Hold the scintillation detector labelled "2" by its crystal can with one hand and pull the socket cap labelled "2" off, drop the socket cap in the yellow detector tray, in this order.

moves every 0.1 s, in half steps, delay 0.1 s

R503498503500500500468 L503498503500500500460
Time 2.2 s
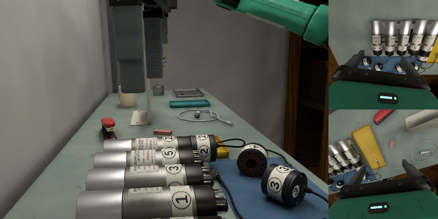C512 R496502451500600499513501599110e558461519 L492515327500600500513500599110e565473270

R508502494 L499498510500500500460
R515506481499498501500 L495502523500498500465
R526516458497496506500 L489506544
R538526437496494507500 L482510568500496500500
R547534421495494509500 L477514586500494500500
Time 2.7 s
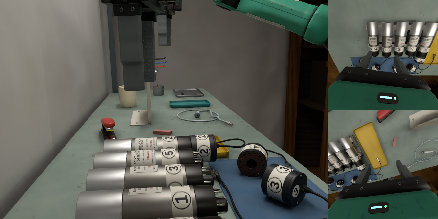C512 R499505444497600498512502599078e557462519 L490516334500600500512500599067e562472273

R548540414495494509500 L475520594500492500500e443482561
R548544411495492509500 L472522597500492500500e441482568
R548548411495492509500e478506463 L471522599500494503500e440488573
R545552414492492509500e477510460 L472524597500494503500e442496574
R543560417493492510500 L473526598501494501500e444500577
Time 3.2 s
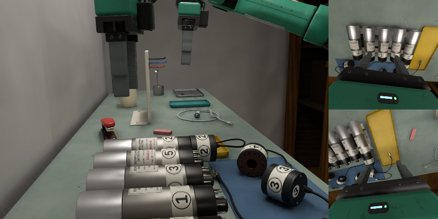C512 R511517421490599494505507600078e553463511 L482522358500600500506500600067e547468288

R536568421493492510500 L473530596500492500500e447504580
R529574425495492509500 L473534596500492500500e450510579
R521580437493494507500 L473540593501494501500e452516581
R511582450493494507500 L475546589501494501500e456522579
R503570467496494507500 L480554577501494501500e461524573
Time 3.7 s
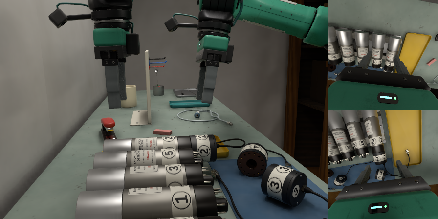C512 R518536402483598488498512599078e546468499 L475531383500600500499500600067e534469308

R499550483497496506500 L485560563501494501500
R498526493 L490554540500496503500
L495540520499496501500
R501500501499500501500 L499522507
hold
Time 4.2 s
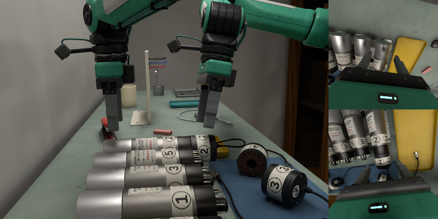C512 R517546398480597486495513599078e543474495 L471545394500600499495501600067e527475321

hold
R503498500
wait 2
L504498501
R504496501 L504496501
L504494501
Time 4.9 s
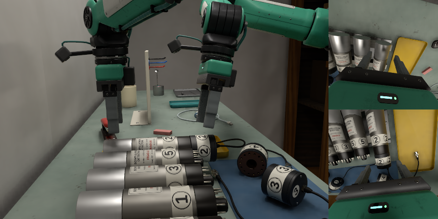C512 R517546398480597485495514599078e543474495 L471545394500600500495500600067e527476321

R503496503
hold
hold
R504512498 L507512498
R504524496 L511528494501502501500
R503536494 L510542493
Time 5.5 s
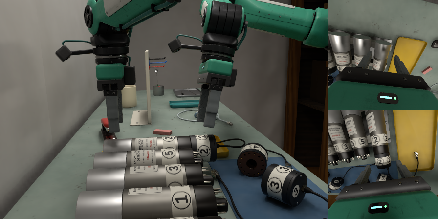C512 R518546398480597485495514599078e543474495 L472545394500600500495500600067e527476321

R497540494 L505546494
R494544495 L504546501
R493542496 L503540503
R496536496 L503532503
R497530497 L503520500
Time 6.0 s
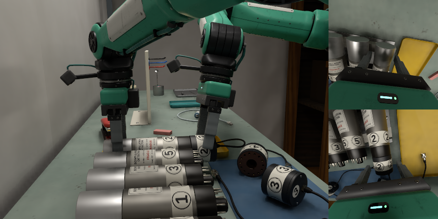C512 R516557396480597485495514599078e541481492 L473557393500600500496500600067e526482319

R499520499 L503510500
R499514499 L501504501500500500460
R500508500 L503500503500500500460
R500504500 L503498503500500500460
L503498500500500500490
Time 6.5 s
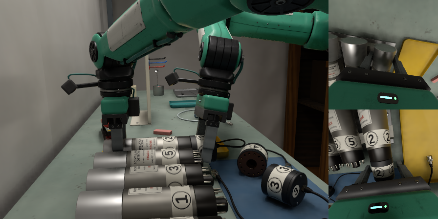C512 R515563396480597485495514599078e540484491 L472561393500600500496500600058e526483320

R503500500 L503498500500500500490
R501498501500500500460 L503498500500500500490
R501498501500500500460
R501498501500500500460
R503498503500500500490
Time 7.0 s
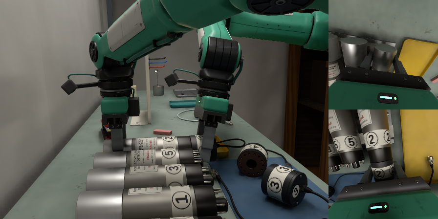C512 R515563395480597485495514599057e540484491 L472561393500600501496499600058e526483320

R503498503500500500490
R503498503500500500490
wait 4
R509498503
R514498502
R519498504
R524498503
R530498503
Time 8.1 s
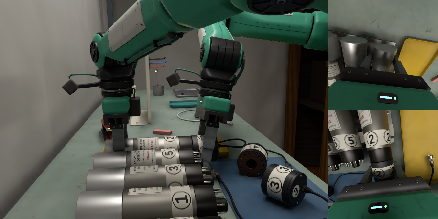C512 R516563395479597485495514599057e540484491 L473561393500600501496499600058e526483320

R537498504
R538500503
R530498503 L493498499
hold
hold
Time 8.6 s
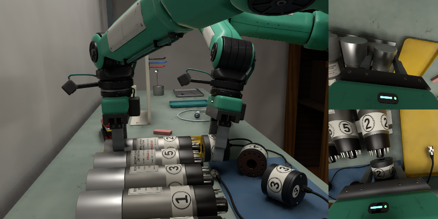C512 R522563396480597485495514599057e540484492 L473561393501600501496499600058e526484320

R503498500
hold
hold
hold
hold
R501482501
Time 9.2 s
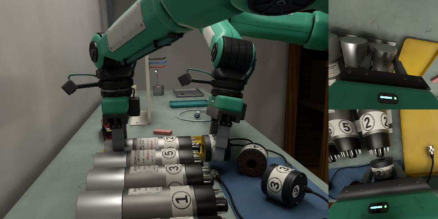C512 R522563396480597485495514599057e540484492 L473561393501600501496499600058e526484320

R502462504
R498436514e512462517
R490418529503500500500
R472420550507500501500
R454438569510500501500
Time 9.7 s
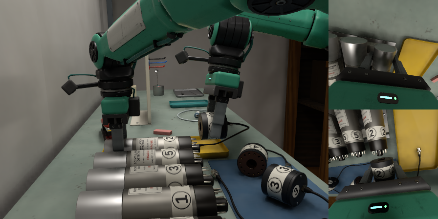C512 R520549400480597486495513599057e542476495 L473561393501600501496499600058e526484320

R438468581511500500500
R429496582511498500500
R426524576510498501500
R430546566510500501500
R438566552507500501500
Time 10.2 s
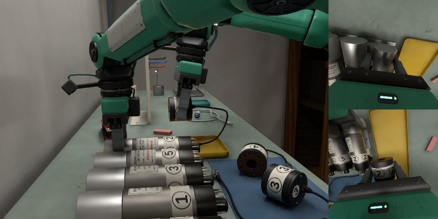C512 R503547420480598495494504600057e546475506 L473561393500600501496499600058e526484320

R452576537506498503500e489544498
R470570521e488538492
R485556508501500501500e490534490
R492540503e491526489
R497530500
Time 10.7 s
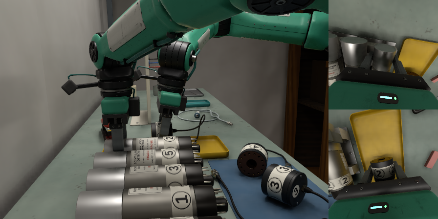C512 R493565427480598499494500600057e544484507 L473561393500600501496499600058e526484320

hold
hold
R503498500
hold
hold
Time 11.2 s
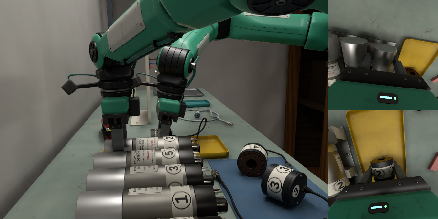C512 R493568427479598499494500600057e544486506 L473561393500600501496499600058e526484320

hold
R500498500500500500521 L500498500499500501510
hold
hold
hold
R504490501 L503488500
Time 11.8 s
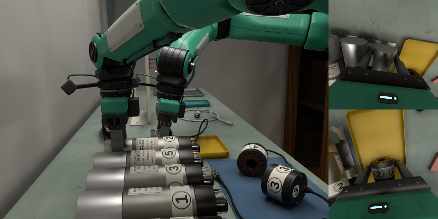C512 R492568427479598499494500600078e544487506 L473561393500600500496500600068e526484320

R507474501 L503474500
R513450501 L503450500e504478501
R517426502 L503424500e509462503
R521410501 L501406501
R523406502 L503404503
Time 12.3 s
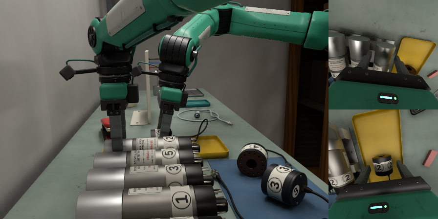C512 R494559427479598499494500600078e545481508 L472551393500600500496500600068e527478319

R518420501 L501420501
R511444502 L503442500
R507470501 L501466499
R504486501
L501496501
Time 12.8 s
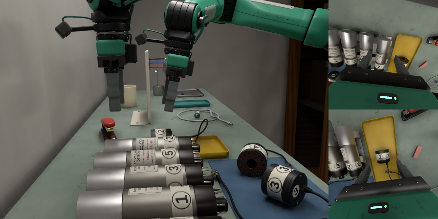C512 R498541427479598499494500600078e549473510 L473533393500600500496500600068e529471319

hold
hold
hold
hold
hold
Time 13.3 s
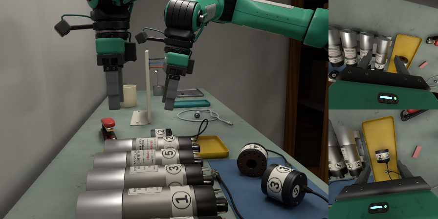C512 R498541427479598499494500600078e549473510 L473533393500600500496500600068e529471319

hold
hold
hold
hold
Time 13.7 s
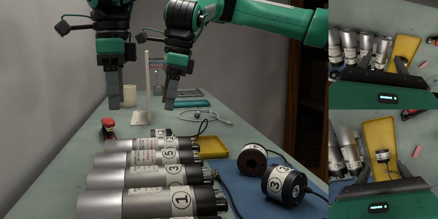C512 R498541427479598499494500600078e549473510 L473533393500600500496500600068e529471319

hold
hold
R503498500
done
